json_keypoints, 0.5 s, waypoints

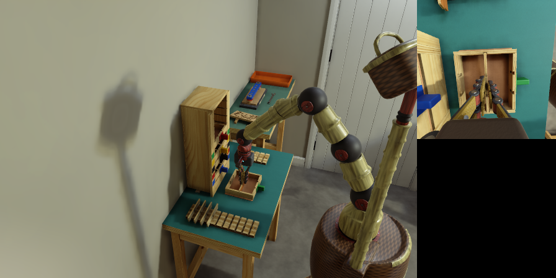R 619 7 48, 1 -4 -100, -96 -28 1, 5. Base. Camera -131 1192 1268, 53 -64 -56, -78 -62 -3
{"arm": {"points": [618.2, 11.7, 167.6, 630.8, 10.3, 47.6, 606.9, 3.3, 47.7]}, "base": [0.0, 0.0, 0.000]}

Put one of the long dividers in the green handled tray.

{"arm": {"points": [618.9, 5.3, 157.1, 628.5, 8.3, 37.1, 609.3, 2.8, 37.1]}, "base": [-0.2, 0.2, 0.000]}
